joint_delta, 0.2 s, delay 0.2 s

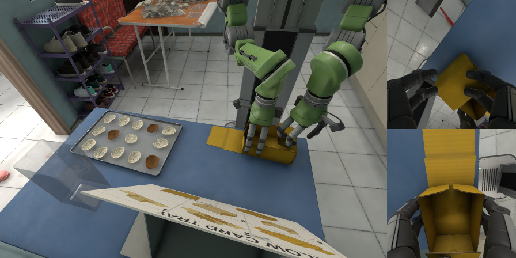R joints -22 -20 57 69 130 134 -24, 433 -57 46, 0 0 -100, -100 7 0, 108, tips 19 -63 149, 18 61 150, -18 62 150, -18 -61 150. L joints -21 -17 57 70 123 144 -87, 441 62 77, 0 0 -100, 63 -77 0, 48, tips 18 32 130, 18 -32 131, -18 -32 131, -18 31 131. Torso joints 714. Base. Camera 901 -126 555, -65 -21 -73, -26 96 -5

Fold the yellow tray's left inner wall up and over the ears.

R500500500500500500500507t500496500i500503500m500501500r500499501 L491481539452544441203499t500500500i500500500m500500500r500501500 B500500500
